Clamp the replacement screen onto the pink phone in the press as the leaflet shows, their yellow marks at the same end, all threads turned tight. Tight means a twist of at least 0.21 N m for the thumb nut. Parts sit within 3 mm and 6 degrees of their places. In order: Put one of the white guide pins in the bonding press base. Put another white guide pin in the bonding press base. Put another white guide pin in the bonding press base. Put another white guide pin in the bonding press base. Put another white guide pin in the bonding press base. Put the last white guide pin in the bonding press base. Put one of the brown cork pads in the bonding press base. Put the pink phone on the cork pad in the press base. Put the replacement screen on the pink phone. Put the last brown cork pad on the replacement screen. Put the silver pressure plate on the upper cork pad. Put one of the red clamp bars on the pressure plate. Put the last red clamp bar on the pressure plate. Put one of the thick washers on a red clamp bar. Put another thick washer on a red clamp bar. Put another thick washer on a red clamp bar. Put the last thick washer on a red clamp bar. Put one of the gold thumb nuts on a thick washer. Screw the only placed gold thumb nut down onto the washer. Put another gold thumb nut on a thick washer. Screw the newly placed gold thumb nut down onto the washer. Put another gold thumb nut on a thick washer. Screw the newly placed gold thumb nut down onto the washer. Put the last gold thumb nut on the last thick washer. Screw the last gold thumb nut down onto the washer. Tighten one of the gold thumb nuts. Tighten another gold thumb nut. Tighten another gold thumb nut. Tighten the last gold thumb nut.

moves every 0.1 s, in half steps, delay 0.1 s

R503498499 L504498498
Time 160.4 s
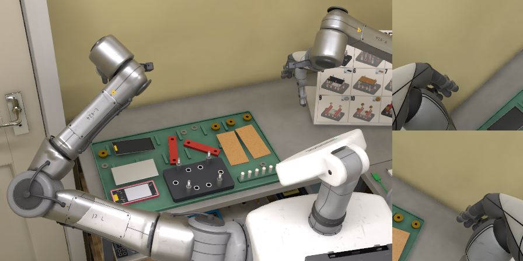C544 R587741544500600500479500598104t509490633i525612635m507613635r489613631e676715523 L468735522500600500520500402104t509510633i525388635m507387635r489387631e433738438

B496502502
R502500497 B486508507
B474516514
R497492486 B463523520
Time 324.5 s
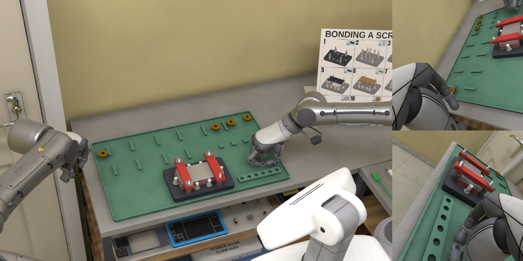C544 R571796521497600499402497483003t517537622i518565624m507547577r489543568e669717488 L446761477500600500457500410011t517468622i518430624m507453580r489456571e422698368

Rm500500497r500500497
R504500498m500500497r500501497
R504488498
R504472498e498484499
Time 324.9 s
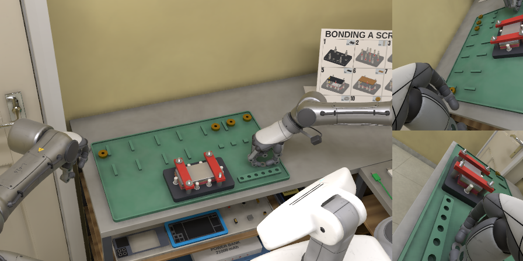C544 R572795521497600499401497483003t517537622i518565624m507547573r489544565e669716487 L446761477500600500457500410011t517468622i518430624m507453580r489456571e422698368

R501450498e497472497
R497436495500502500500m500501499r500501499
R480428484500512500500
R460432470500524500500
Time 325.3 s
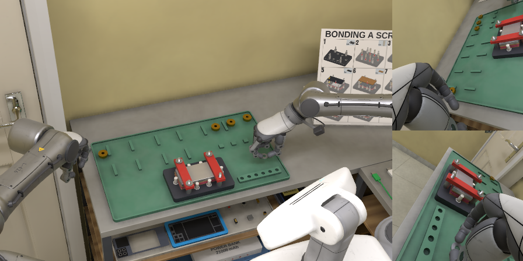C544 R570783520497600500401497487003t517537622i518565624m507548572r489545564e670709486 L446761477500600500457500410011t517468622i518430624m507453580r489456571e422698368

R437458454501534498500
R422484441501540498500
R414496435500542500500
R414498435499544502500
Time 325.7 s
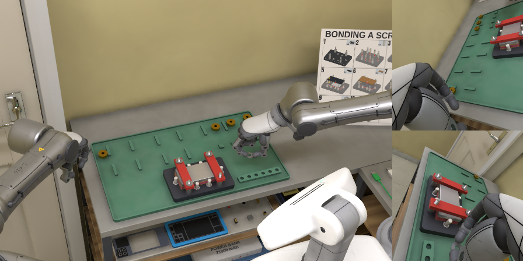C544 R554777509499600500401499515004t517537622i518565624m507548572r489545564e662701487 L446761477500600500457500410011t517468622i518430624m507453580r489456571e422698368

R426500442500540503500
R438500452502532504500
R457504464500522503500
R471508476499514502500
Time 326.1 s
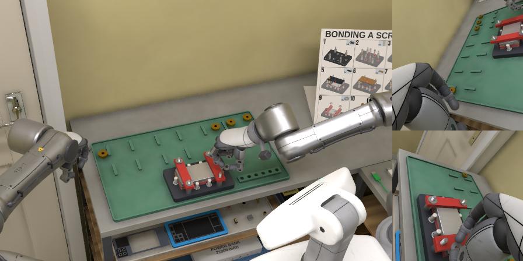C544 R541777499499600501407498537004t517537622i518565624m507548572r489545564e654706492 L446761477500600500457500410011t517468622i518430624m507453580r489456571e422698368

R486506489
R498504496500502503500
hold
R504498498
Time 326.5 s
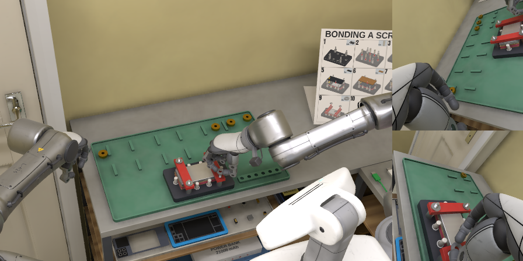C544 R538779497498600501409497541004t517537622i518565624m507548572r489545564e650710494 L446761477500600500457500410011t517468622i518430624m507453580r489456571e422698368

hold
hold
R501502498
R501504498501500498500
R501504498
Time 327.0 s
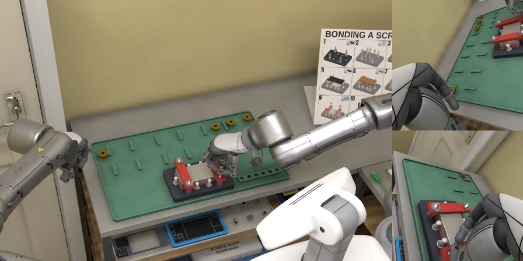C544 R538779497498600501409498541004t517537622i518565624m507548572r489545564e650711494 L446761477500600500457500410011t517468622i518430624m507453580r489456571e422698368

R501504498
R504504498
R504504498
R503506500
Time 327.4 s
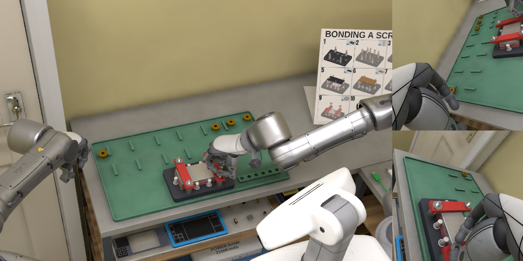C544 R538780497498600501409498541004t517537622i518565624m507548572r489545564e649711495 L446761477500600500457500410011t517468622i518430624m507453580r489456571e422698368

R501508498
R501510498e496502502
R503510500
hold
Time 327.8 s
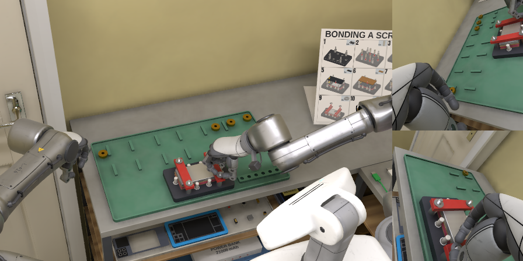C544 R538783497498600501409498541004t517537622i518565624m507548572r489545564e649712495 L446761477500600500457500410011t517468622i518430624m507453580r489456571e422698368

hold
hold
Lt500501501i500499502
Lt498507506i498490508
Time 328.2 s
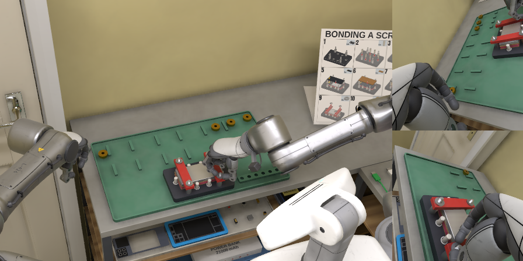C544 R538783497498600501409498541004t517537622i518565624m507548572r489545564e649712495 L446761477500600500457500410011t517468622i518430624m507453580r489456571e422698368

Lt495522512i498474512
Lt494534509i499469508
Lt495531503i501475502
Li501484498
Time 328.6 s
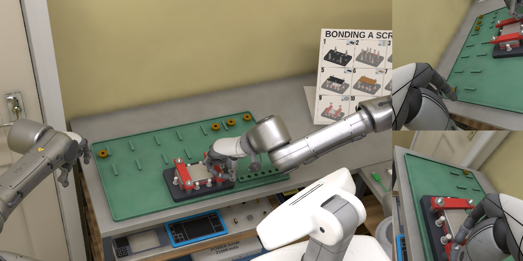C544 R538783497498600501409498541004t517537622i518565624m507548572r489545564e649712495 L446761477500600500457500410054t511496635i516399636m507453580r489456571e422698368

hold
Lt499504499
hold
R503498497500502500500t500502499i500498499 L505502507500494500500t501494501i500504501
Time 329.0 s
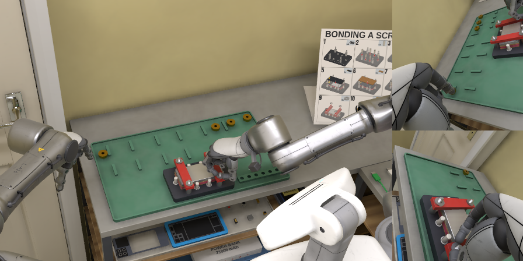C544 R538783497498600501409498541004t517537622i518565624m507548572r489545564e649712495 L446761477500600500457500410073t509509633i516388634m507453580r489456571e422698368

Rt500501500i500499500 L506508521500482500500t502490501i500507501
R501498498500502500500t500499500i500501500 L510518539502468501500t502488501i500509501
L512526554502454501500t502489500i500507499
Rt500498500i500502500 L516530565502446501500t502490500
